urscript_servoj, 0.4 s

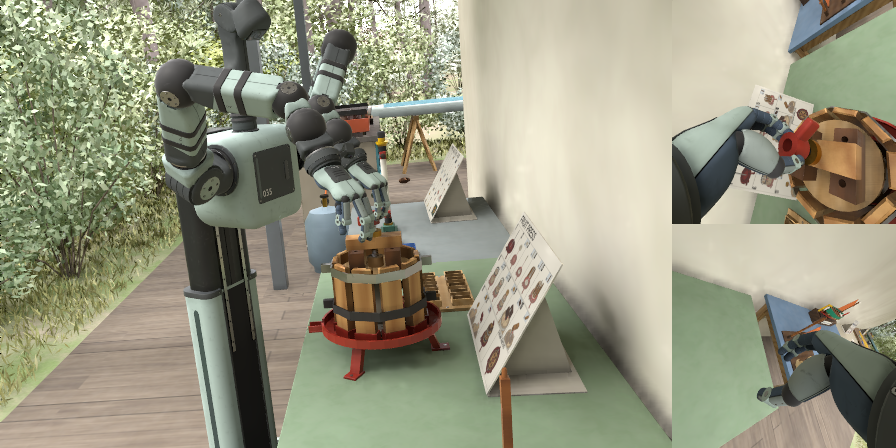R joints 151 31 21 92 46 -13 -17, 576 -350 387, 0 1 -100, 92 -39 0, 53, tips 13 6 104, 20 72 105, 6 72 105, -8 34 55. L joints 150 -1 59 121 45 -2 18, 418 -33 331, 1 0 -100, -98 20 -1, 25, tips 12 -19 104, 20 -58 105, 5 -57 105, -8 -36 47. Torso joints 755. Base. Camera 1204 -1298 686, -56 80 -24, 83 55 -10
servoj([2.6341, 0.5444, 0.3747, 1.6047, 0.8114, -0.2228, -0.3004]) # right
rq_move(89) # right
set_thumb([0.013, 0.006, 0.104]) # right
set_index([0.020, 0.072, 0.105]) # right
set_middle([0.006, 0.072, 0.105]) # right
set_ring([-0.008, 0.034, 0.055]) # right
servoj([2.6238, -0.0143, 1.0214, 2.1118, 0.7924, -0.0364, 0.3173]) # left
rq_move(176) # left
set_thumb([0.012, -0.019, 0.104]) # left
set_index([0.020, -0.058, 0.105]) # left
set_middle([0.005, -0.057, 0.105]) # left
set_ring([-0.008, -0.036, 0.047]) # left
set_torso([0.755])
set_base([0.000, 0.000, 0.0000])

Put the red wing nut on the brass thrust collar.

servoj([2.6313, 0.5427, 0.3751, 1.6007, 0.8108, -0.2247, -0.3010]) # right
rq_move(87) # right
set_middle([0.006, 0.071, 0.105]) # right
servoj([2.5434, 0.1905, 0.9415, 2.1332, 0.5243, 0.0021, -0.2969]) # left
rq_move(223) # left
set_thumb([0.013, -0.039, 0.099]) # left
set_index([0.019, -0.047, 0.103]) # left
set_middle([0.005, -0.048, 0.102]) # left
set_base([0.000, 0.000, -0.0002])
